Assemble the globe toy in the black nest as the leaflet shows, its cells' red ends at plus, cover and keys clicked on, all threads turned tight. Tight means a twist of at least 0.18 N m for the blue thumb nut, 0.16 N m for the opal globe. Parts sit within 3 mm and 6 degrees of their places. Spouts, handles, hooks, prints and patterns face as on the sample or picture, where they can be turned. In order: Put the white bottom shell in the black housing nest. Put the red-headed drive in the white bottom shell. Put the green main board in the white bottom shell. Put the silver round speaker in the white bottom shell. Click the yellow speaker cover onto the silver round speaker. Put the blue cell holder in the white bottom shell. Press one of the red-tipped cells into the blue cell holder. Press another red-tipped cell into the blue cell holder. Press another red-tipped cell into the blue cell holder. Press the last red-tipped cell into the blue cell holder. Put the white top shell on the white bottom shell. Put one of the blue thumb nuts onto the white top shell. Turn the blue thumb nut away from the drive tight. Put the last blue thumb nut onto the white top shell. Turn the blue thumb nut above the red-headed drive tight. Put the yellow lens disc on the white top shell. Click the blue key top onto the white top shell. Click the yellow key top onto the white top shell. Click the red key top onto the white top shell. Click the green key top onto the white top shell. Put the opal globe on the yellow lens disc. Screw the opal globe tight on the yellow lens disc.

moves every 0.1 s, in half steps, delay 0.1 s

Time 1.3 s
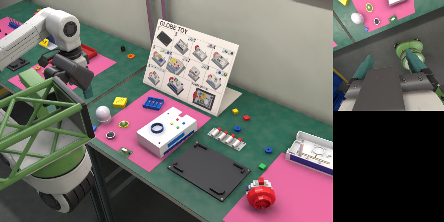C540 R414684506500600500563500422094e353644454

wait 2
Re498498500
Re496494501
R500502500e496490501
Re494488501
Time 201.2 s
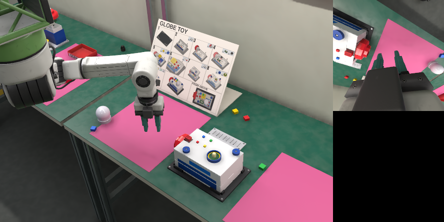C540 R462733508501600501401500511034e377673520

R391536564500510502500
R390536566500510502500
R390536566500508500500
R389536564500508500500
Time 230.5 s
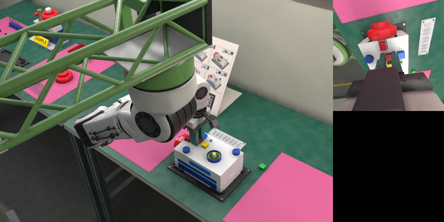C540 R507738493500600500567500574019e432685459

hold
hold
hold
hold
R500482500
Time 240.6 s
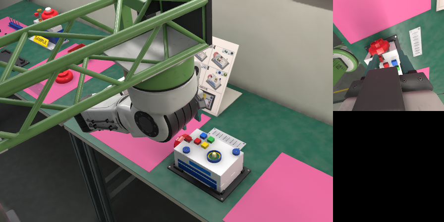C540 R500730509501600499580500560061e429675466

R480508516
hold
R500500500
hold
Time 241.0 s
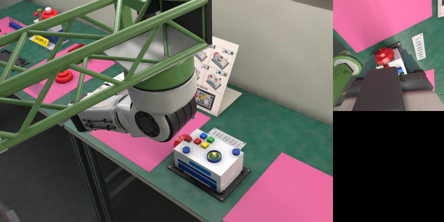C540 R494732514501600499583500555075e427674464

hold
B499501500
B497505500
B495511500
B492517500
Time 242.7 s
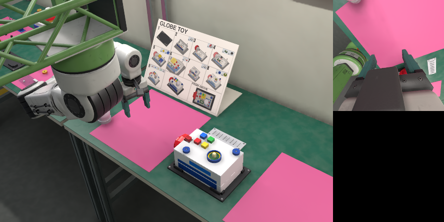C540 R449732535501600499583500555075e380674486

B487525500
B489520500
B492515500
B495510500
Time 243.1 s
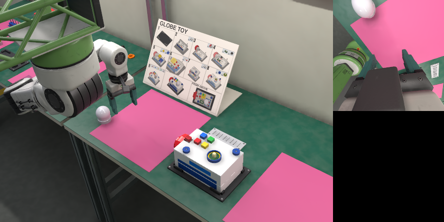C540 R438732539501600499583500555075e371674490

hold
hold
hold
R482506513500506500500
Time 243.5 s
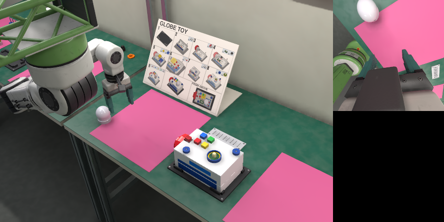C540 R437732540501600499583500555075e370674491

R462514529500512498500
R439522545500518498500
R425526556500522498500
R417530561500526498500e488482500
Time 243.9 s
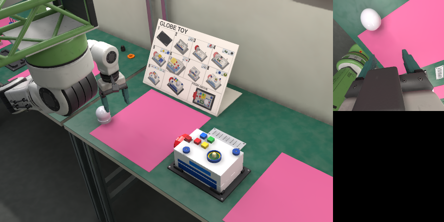C540 R427735547502600498588499547075e368673490

R421530559500524498500
R441530545502518500500
R464528527502512500500
R484518511
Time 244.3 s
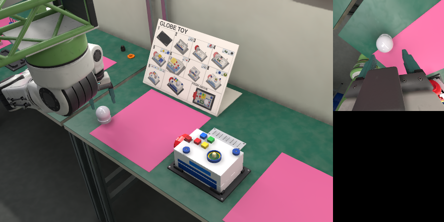C540 R413742558503600498594498533075e367671490

R494506503500502500500
hold
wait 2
R500500500
hold
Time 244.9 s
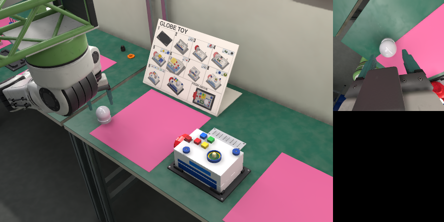C540 R412743559503600498595498531075e368672490

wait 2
R500512502
R500526502498500498500
R502540502
R500548500
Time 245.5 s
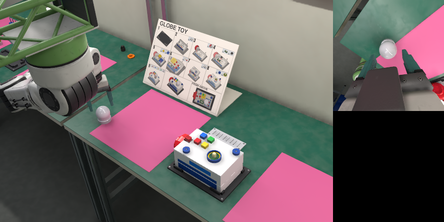C540 R412747559504600496595497531075e370674491

R500548500
R500542500
R500526500e507504503
hold
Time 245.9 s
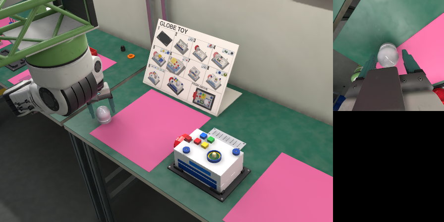C540 R412756559504600496595497531075e372677490

hold
R500498500500500500477
hold
hold
hold
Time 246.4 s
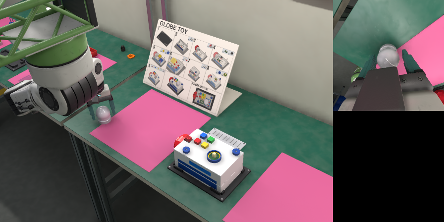C540 R412757559504600497595497531075e372677491

hold
hold
hold
hold
R503482495500500500494
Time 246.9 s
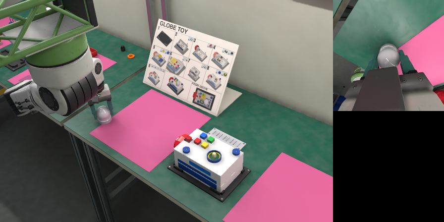C540 R412757559504600497595497531058e372677491

R512464490
R538454471
R566456448
R588456432500500502500e493500493
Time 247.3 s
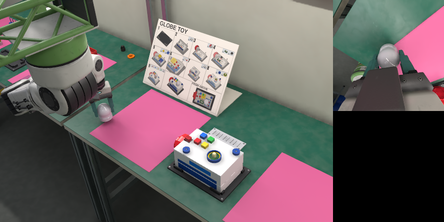C540 R418750555504600497595497531058e370676489

R596454424e500500502
R600454422e510502508
R600454422500500500500e519506515
R602454421e528508521
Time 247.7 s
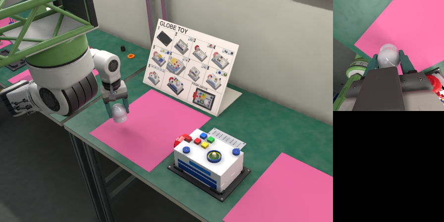C540 R437740539503600498595498531058e371676490

R600454422e538510530
R600454422500500502500e547510536
R600454420e560512542
R600454422e568500551
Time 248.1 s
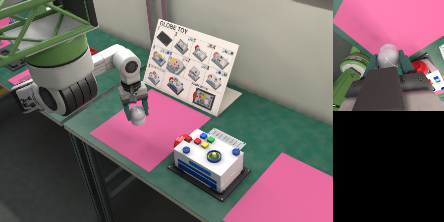C540 R458731523502600498595499531058e381678498

R600456422500500500500e575476568
R600458422e587456580
R602464419500502500500e604466571
R604474419e618470560
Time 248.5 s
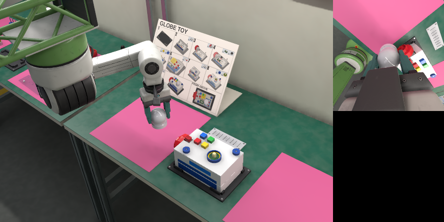C540 R479722506501600499595499531058e400672513

R605486419500500500500e630486544
R605496419e636504525
R605506417502500500500e641500514
R602514419502500500500e637490506
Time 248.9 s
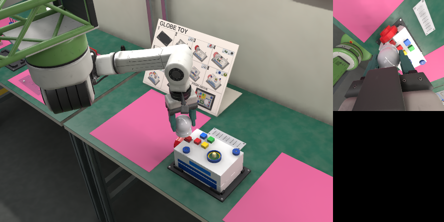C540 R501720489500600499595500531058e428671519

R594522425e625498492
R571530443500500500500
R544532464
R520522484
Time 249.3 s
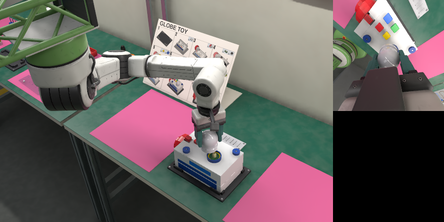C540 R518725475500600500595500531058e448672516

hold
hold
R500500502
hold
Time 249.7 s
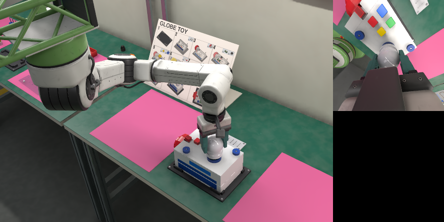C540 R520727474500600500595500531058e449673516

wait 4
R498498500
R498498502
hold
hold
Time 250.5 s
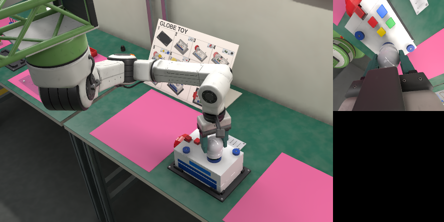C540 R520727474500600500595500531058e449673516

hold
R498510500
R498520500
R498526500
R500522498
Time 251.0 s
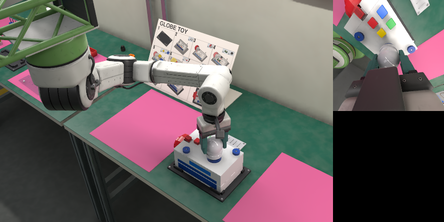C540 R519729474500600500595500531058e448674515

R500514498
hold
hold
R500502500500522500500e503486508
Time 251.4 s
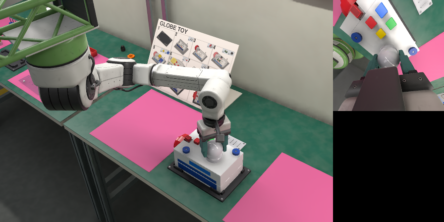C540 R519732474500600500595500531058e448675515

R500502500500548500500
R500502500500578500500
R500502500502598500500e511460518
R500502500502610500500
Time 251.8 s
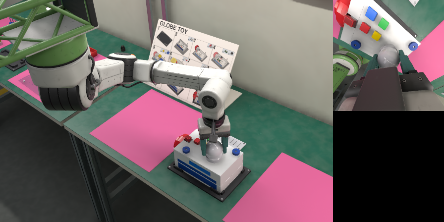C540 R519732474500600500600500500058e449671517

R500502502500612500500e515454516
R500502500500612500500
R500502500500612500500
R500502500500612500500e516458511
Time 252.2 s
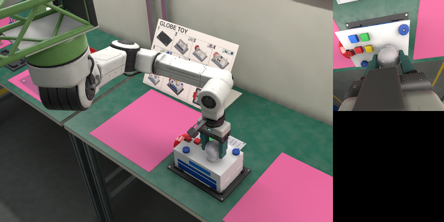C540 R520732474500600500571500430058e452662520

R500502500500612500500
R500502502500612500500
R500502502500612500500e513466506
R500502500500612500500
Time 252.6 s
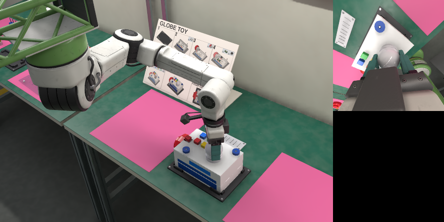C540 R520732474500600500489500401058e455653522

R500502500500612500500
R500502500500612500500e516470501
R500502502500612500500
R500502502500612500500e514468502
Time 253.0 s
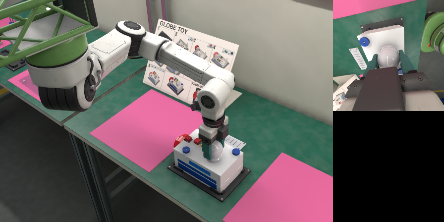C540 R520732474500600500421500439058e458646523

R500502502502612500500
R500502500502612500500
R500502500502612500500e518474497
R500502500500612500500
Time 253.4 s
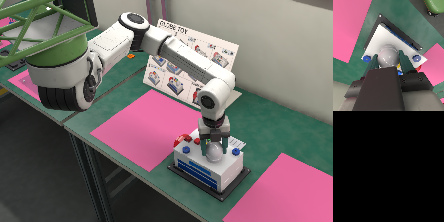C540 R520732474500600500401500514058e461641523

R500502500500612500500
R500502500500612500500e515480495
R500502500500612500500
R500502500500612500500
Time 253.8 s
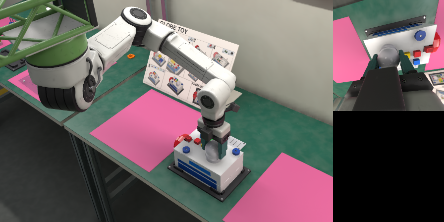C540 R520732474500600500442500581058e463636522

R500502500500608500500e513482496
R500502500500586500500
R500502500500558500510
R500502500500530500500
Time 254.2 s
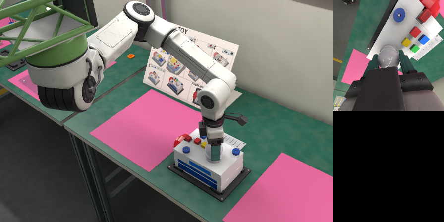C540 R520732474500600500505500600058e465634522

hold
hold
hold
hold
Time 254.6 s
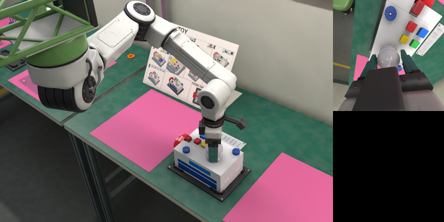C540 R520733474500600500514500599068e465634522

R500498498500496500500
R500498498500478500500
R500500500500452500500
R498500500500422500500e494512501
R500500500502398500500
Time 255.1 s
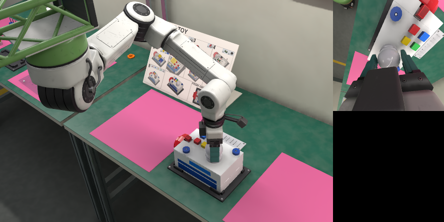C540 R520733474500600500490500599068e464635522

R500498500502388500500e494514501
R500498500500384500500
R500500500500384500500e490520502
R500500500500384500500
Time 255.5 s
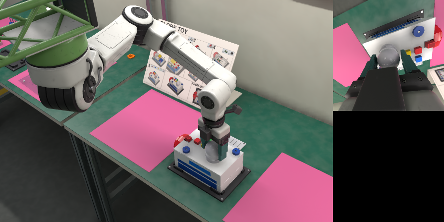C540 R520732474500600500421500562068e462639522

R500500500500384500500
R500500500500384500500e488526500
R500500500500384500500
R500498500502386500500e490522500
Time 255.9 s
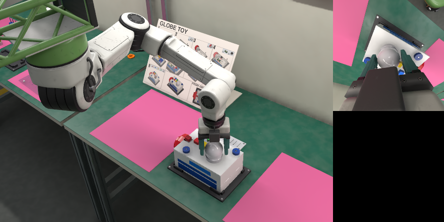C540 R520733474500600500400500493068e460643523

R498500498500386500500
R500500500500384500500e487528498
R500500500500384500500
R500498500502384500500
